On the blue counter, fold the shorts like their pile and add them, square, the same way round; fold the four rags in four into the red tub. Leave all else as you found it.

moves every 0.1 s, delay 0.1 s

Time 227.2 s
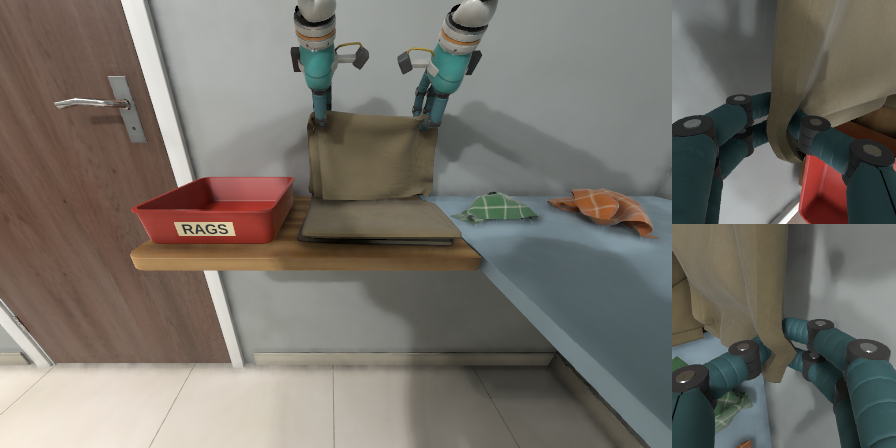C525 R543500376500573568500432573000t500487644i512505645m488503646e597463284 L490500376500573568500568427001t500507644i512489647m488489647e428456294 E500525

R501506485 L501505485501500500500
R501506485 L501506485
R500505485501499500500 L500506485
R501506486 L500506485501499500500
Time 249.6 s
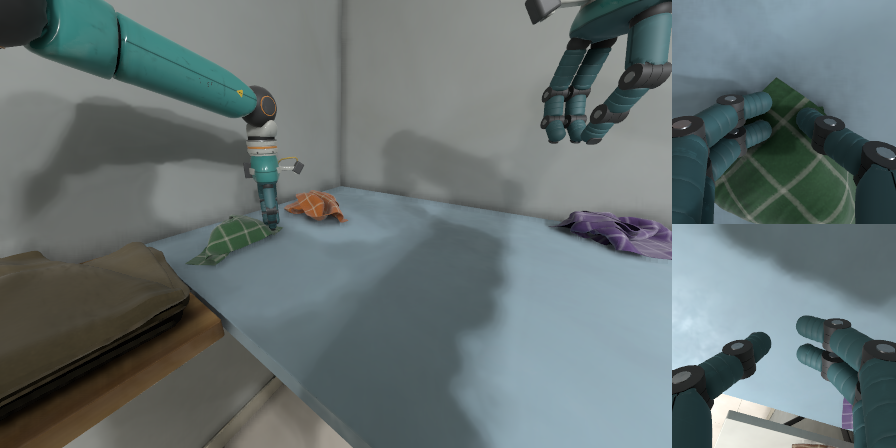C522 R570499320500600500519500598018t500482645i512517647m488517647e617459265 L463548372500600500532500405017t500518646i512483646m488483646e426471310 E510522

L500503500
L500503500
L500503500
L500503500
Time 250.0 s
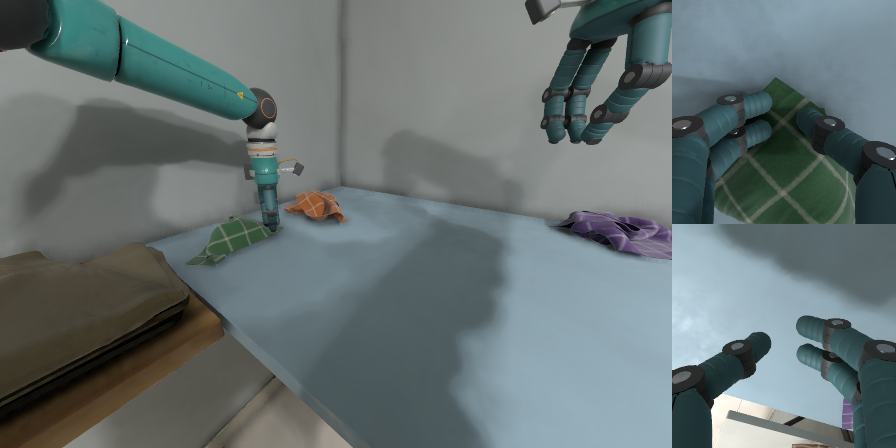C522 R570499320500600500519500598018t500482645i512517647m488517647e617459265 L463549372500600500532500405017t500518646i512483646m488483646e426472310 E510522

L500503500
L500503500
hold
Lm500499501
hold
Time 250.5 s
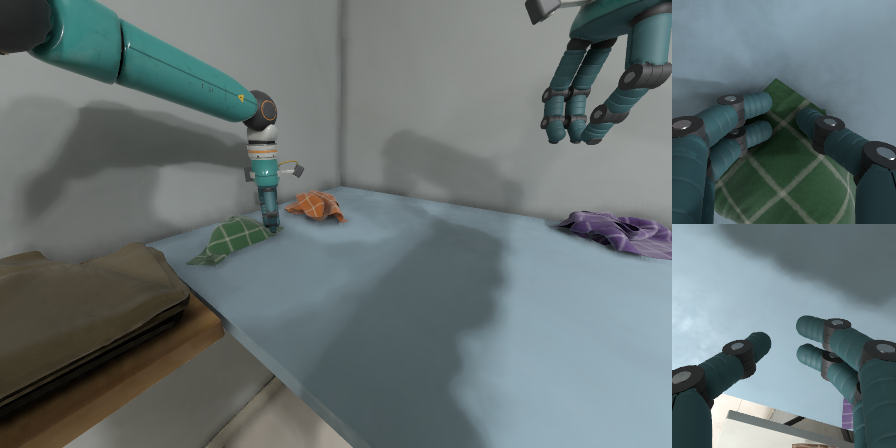C522 R570499320500600500519500598018t500482645i512517647m488517647e617459265 L463550373500600500532500405017t500518646i512483646m488484646e426473310 E510522

hold
Lt500495500i500505500m500504501
hold
L500503500t500494500i500505500m500505500
Lt500494500i500505500m500505500
Lt500494500i500505500m500505500
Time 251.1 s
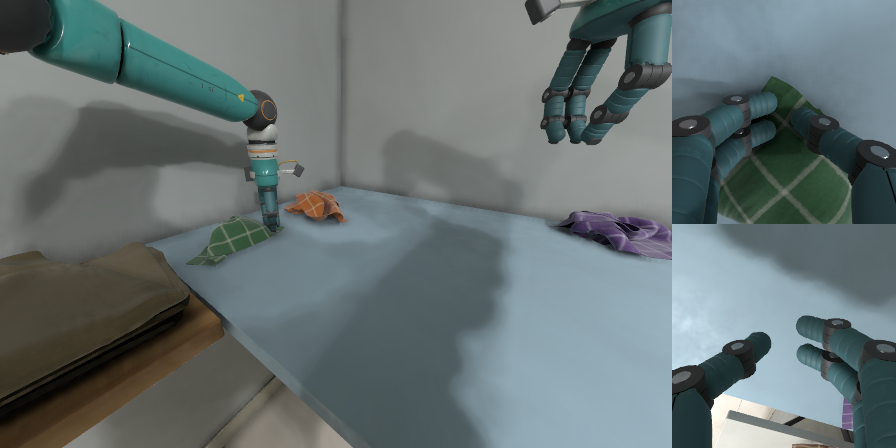C522 R570499320500600500519500598018t500482645i512517647m488517647e617459265 L463550373500600500533500405008t500513646i512488647m488488646e426473310 E510522

Lt500494500i500505500m500505500
Lt500494500i500505500m500504500
Lt500494500i500505500m500504501
Lt500494499i500505500m500504500
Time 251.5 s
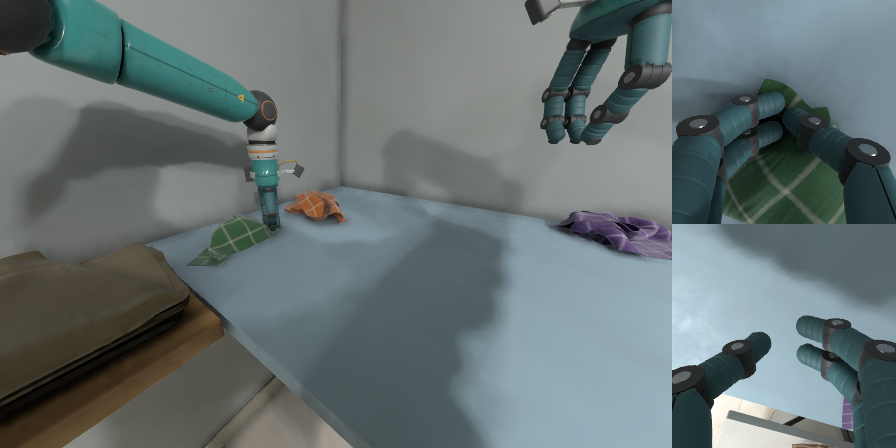C522 R570499320500600500519500598018t500482645i512517647m488517647e617459265 L463550373500600500532500405000t500507646i512493647m488492646e426473310 E510522

L500504499i500505500m500505500
Li500505500m500506500
hold
Lt500492497i500506497m500504498
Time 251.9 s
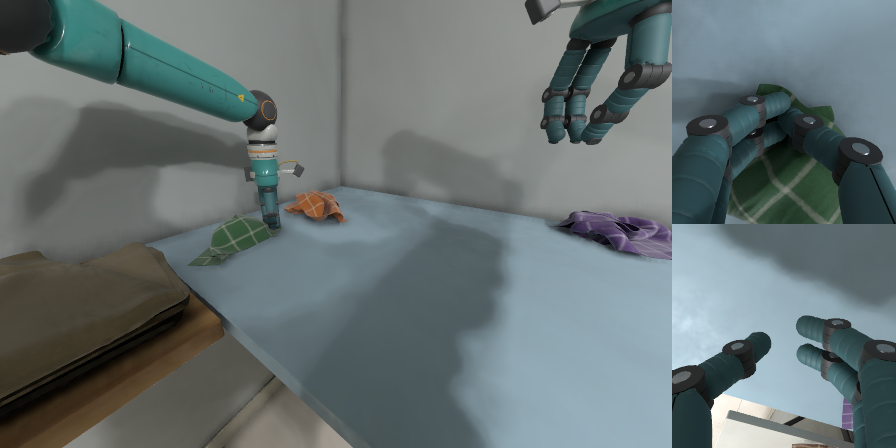C522 R570499320500600500519500598018t500482645i512517647m488517647e617459265 L463550373500600501532501405000t500504646i512496648m488496647e426473310 E510522

L500503498t500481490i500515492m500512494
Lt500472482i500522487m500519489
Lt500472480i500524486m500520488
Li500523486
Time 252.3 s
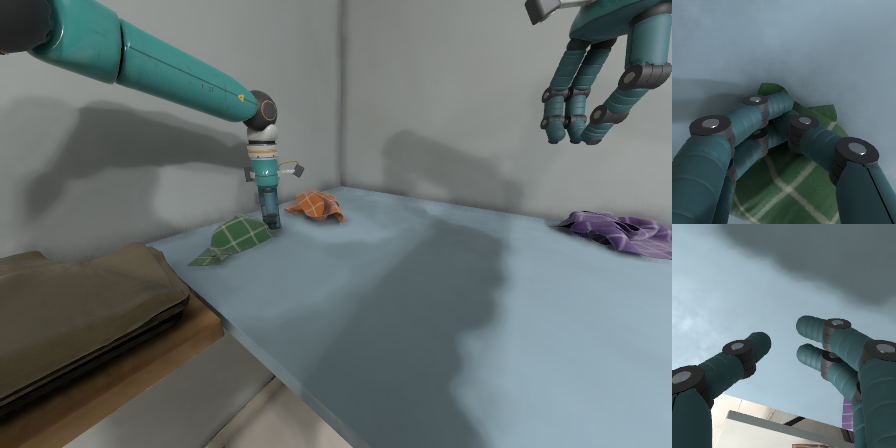C522 R570499320500600500519500598018t500482645i512517647m488517647e617459265 L463550373500600500532500405000t500500645i512498647m488499646e426473310 E510522

L500502500t500475483
Lt500477484i500519488
hold
Li500518489m500516491
L500497500
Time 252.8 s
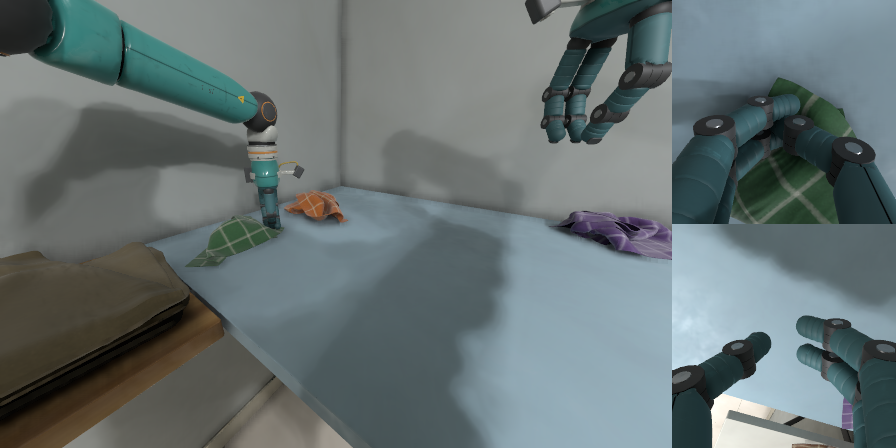C522 R570498320500600500519500598018t500482645i512517647m488517647e617459265 L463550373500600500532500405000t500496643i512503645m488502644e426473310 E510522

L500492500
L500487500
L500485500
L500488500
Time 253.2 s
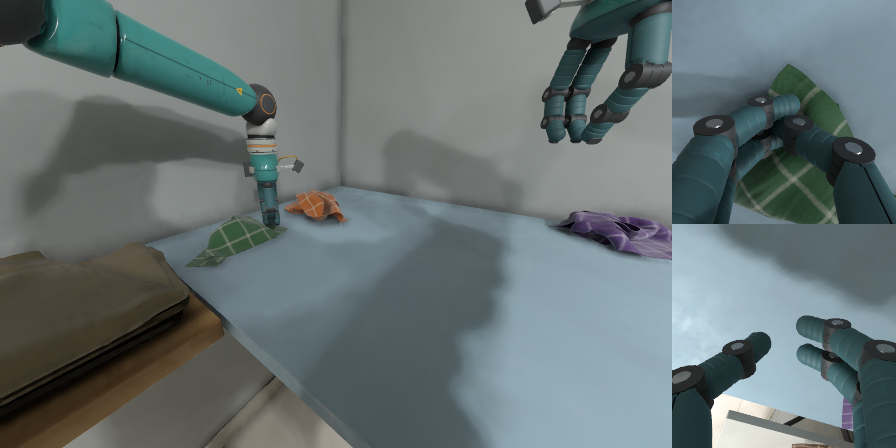C522 R570498320500600500519500598018t500482645i512517647m488517647e617459265 L463546372500600500533500405000t500496643i512503645m488502644e425471310 E510522

hold
Lt500509503i500493502m500494503
hold
hold
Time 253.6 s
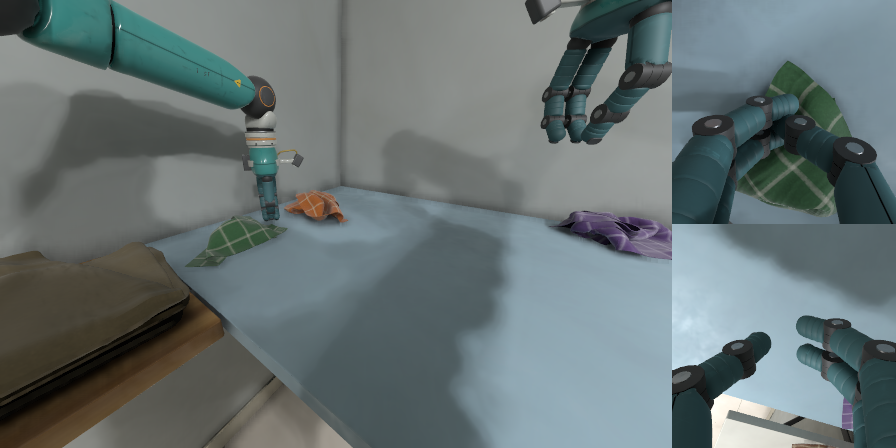C522 R570499320500600500520500598018t500482645i512517647m488517647e617459265 L463544372500600500533500405000t500499644i512501645m488500645e425469310 E510522

Lt500507502m500495502
Li500495502
Lt500507502
hold
Lt500506502m500494502
Lt500506502
Lt500506501i500494502
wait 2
L500500500500497500500t500506501
L499500500500493500500t500510502i500489503m500489503
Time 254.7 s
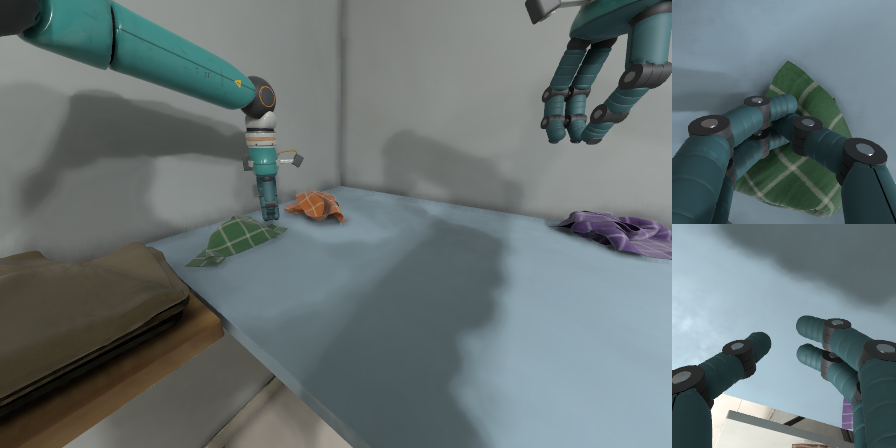C522 R570499320500600500519500598018t500482645i512517647m488517647e617459265 L463544372500600500533500405000t500501642i512501645m488501644e425470310 E510522

L499500500500488500500t500521503i500478504m500478504
L499500500500485500500t500529503i500475503m500474504
L499500500500484500500t500528503i500473503m500471503
L499501500500484500500i500484500m500484500
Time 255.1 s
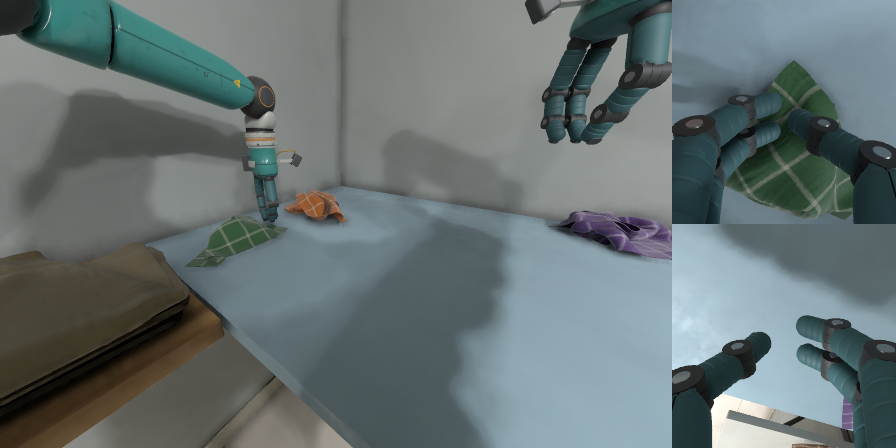C522 R570499320500600500519500598018t500482645i512517647m488517647e617459265 L463544372500600500548500412015t500517644i512485647m488485647e425469310 E510522

L499501500499484499500t500505501i500491500m500492500
L499500500499484499500i500498499m500498499
L499500500500484500500t500498501m500501500
L499500500500484501500t500498500
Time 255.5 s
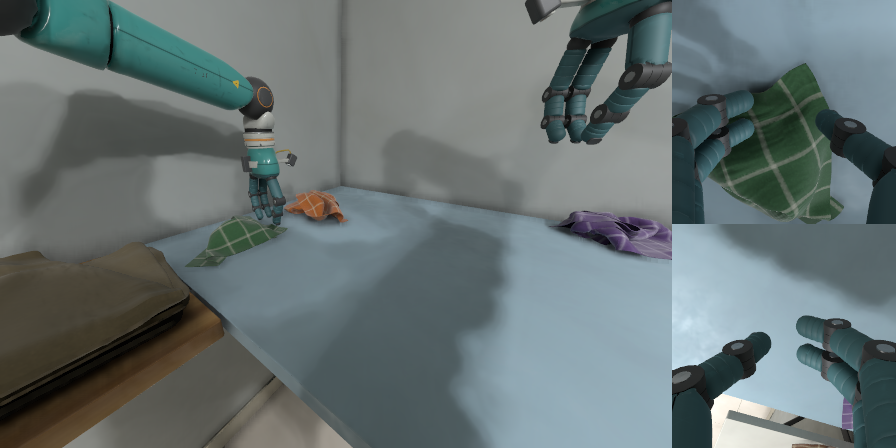C522 R570499320500600500519500598018t500482645i512517647m488517647e617459265 L462545372501600500568499427045t500532645i512470648m488470648e424470310 E510522

L499501500500484500500i500501500
L499501500500484500500t500499500m500501500
L499501500500484500500i500501500m500501499
L499500500500485500500t500499500m500501499
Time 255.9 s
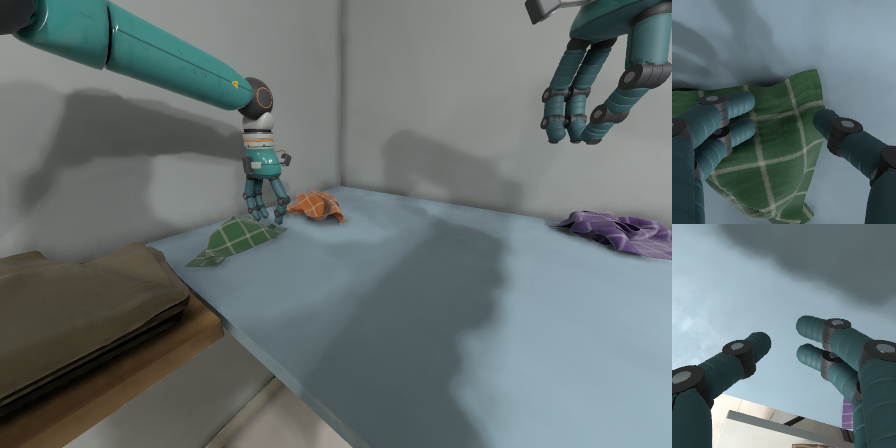C522 R570499320500600500519500598018t500482645i512517647m488517647e617459265 L462545372500600500584500446042t500530645i512471647m488471648e424469310 E510522

L499500500500488500500
L499500500500491500500i500501500m500501500
Lt500499500
hold
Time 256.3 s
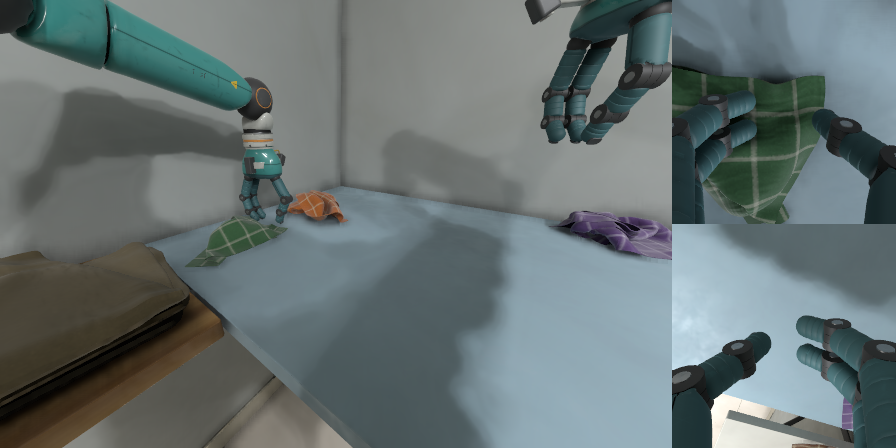C522 R570499320500600500519500598018t500482645i512517647m488517647e617459265 L461545372500600500593500463040t500529645i512472647m488472647e424469310 E510522

hold
hold
L500505500
L500515500499499500500
L500518500
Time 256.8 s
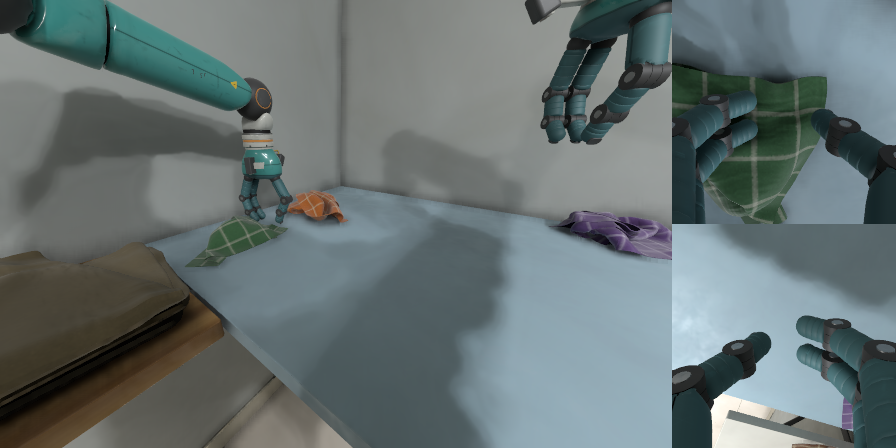C522 R570498320500600500519500598018t500482645i512517647m488517647e617459265 L461547372500600500593500463039t500528645i512472647m488473647e425471310 E510522

L501512500
L501506500
L500505499
hold
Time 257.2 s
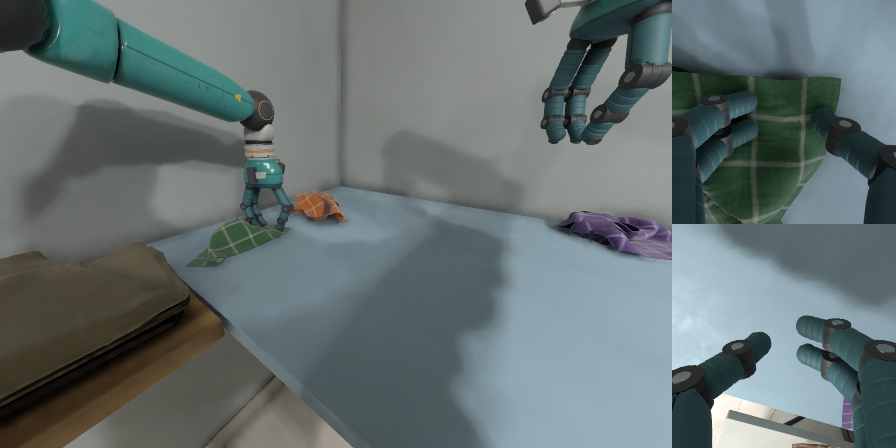C522 R570499320500600501519499598018t500482645i512517647m488517647e617459265 L461550373500600500593500464038t500528645i512473647m488473646e425472310 E510522

hold
L501504499i500500499
hold
L500503500
L500503500
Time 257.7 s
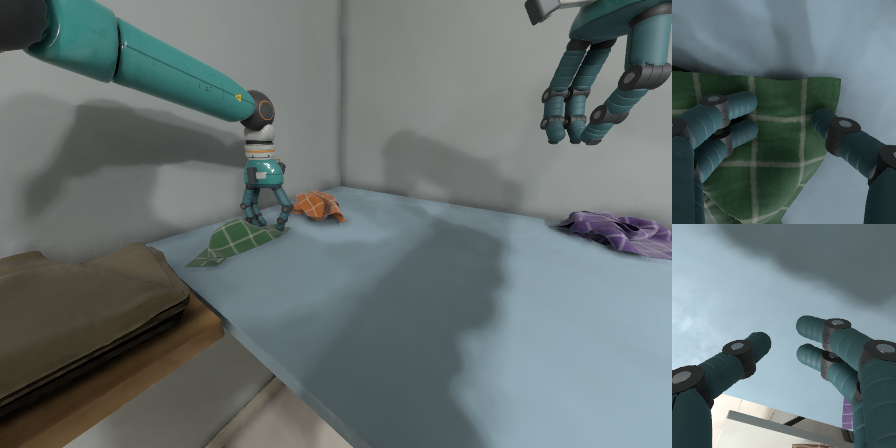C522 R570499320500600500519500598018t500482645i512517647m488517647e617459265 L461550373500600500593500464038t500528645i512473646m488473646e425472310 E510522

Li500500501m500499501
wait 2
Lt500496501i500504501m500504501
Li500505500
Lt500496500i500505500m500504500
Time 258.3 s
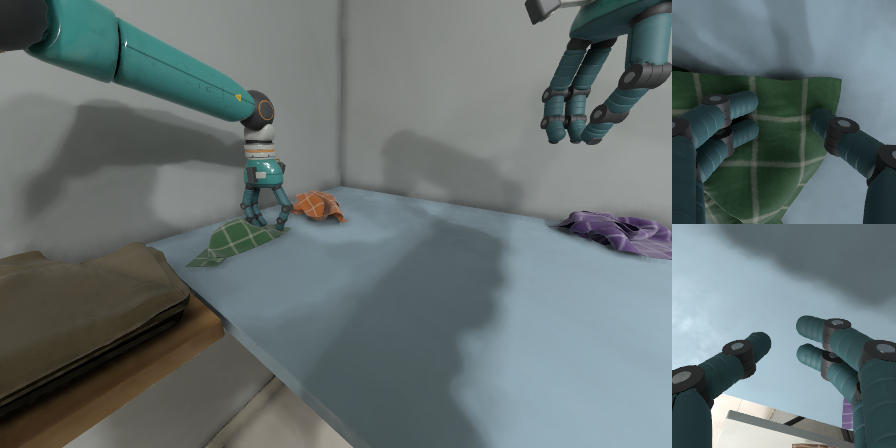C522 R570499320500600500519500598018t500482645i512517647m488517647e617459265 L461550373500600500593500464035t500527646i512474647m488474646e425472310 E510522

L501504499t500494500i500506500m500505500
Lt500494500i500505500m500505500
Lt500495500i500505500
Lt500494500i500505500m500504501
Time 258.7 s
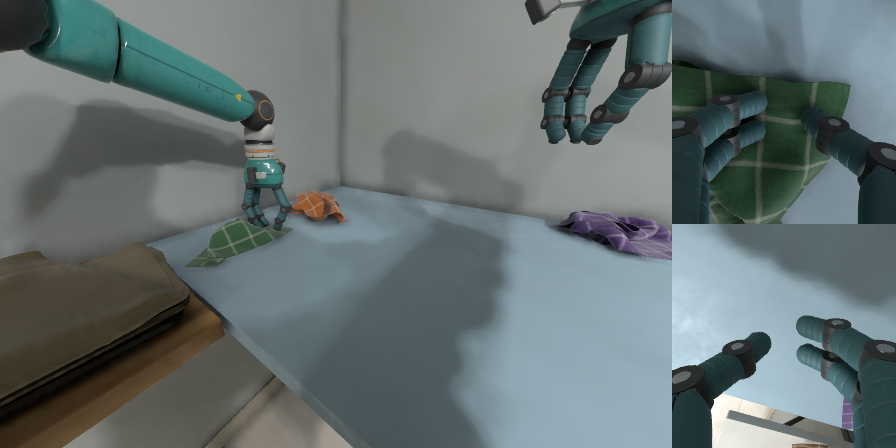C522 R570499320500600500519500598018t500482645i512517647m488517647e617459265 L461550373500600500593500464023t500520646i512481646m488480646e425472310 E510522

Lt500494500i500505500m500504501
Lt500494500i500504500
Lt500494499i500505500m500504500
Lt500494499i500505500m500504500
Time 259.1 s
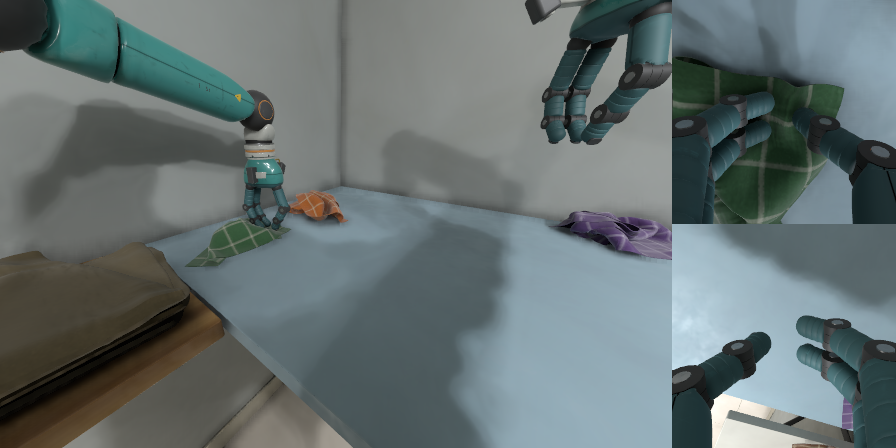C522 R570499320500600500519500598018t500482645i512517647m488517647e617459265 L461550373500600500593500464013t500514646i512485646m488483646e425472310 E510522

L500504499t500494500i500505500m500504500
Li500505500m500504500
Lt500496500i500506499m500504500
Lt500495500i500506500m500504500
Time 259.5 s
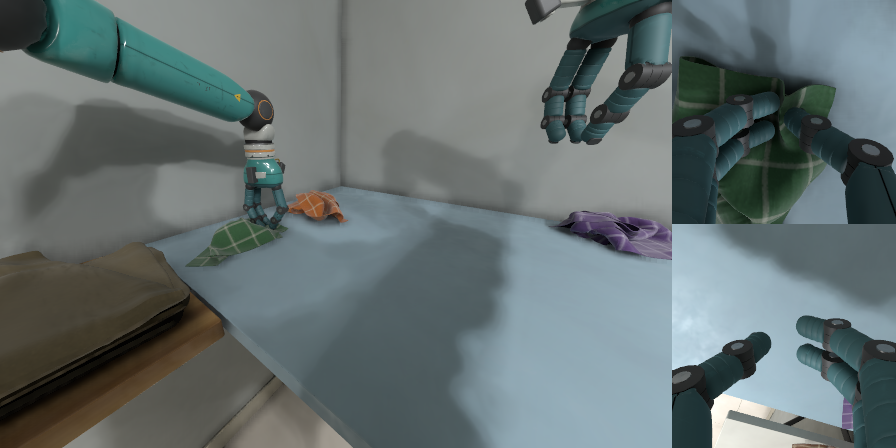C522 R570499320500600500519500598018t500482645i512517647m488517647e617459265 L461550373500600500593500464004t500508646i512489647m488486646e425472310 E510522

Lt500495500i500506500m500505500
Lt500499500i500507499
Lt500500499i500502499m500505500
Lm500506500
L501504499
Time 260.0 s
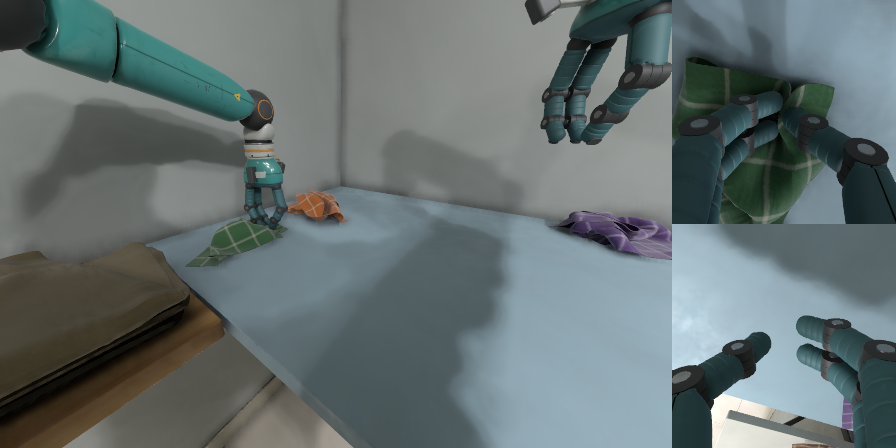C522 R570499320500600500519500598018t500482645i512517647m488517647e617459265 L461550373500600500593500464001t500508646i512491648m488489647e425472310 E510522

Lt500494497i500506497m500504498
Lt500483492i500514494m500511495
Lt500474485i500522489m500518490
Lt500472482i500524487m500520489
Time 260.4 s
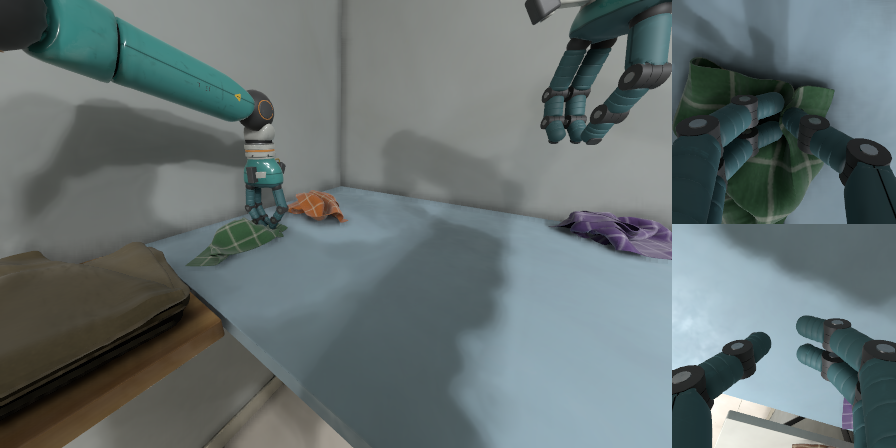C522 R570499320500600500519500598018t500482645i512517647m488517647e617459265 L462550373500600500593500464000t500506645i512492647m488493646e425472310 E510522

hold
L499504499
Lt500474483
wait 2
L499505500
hold
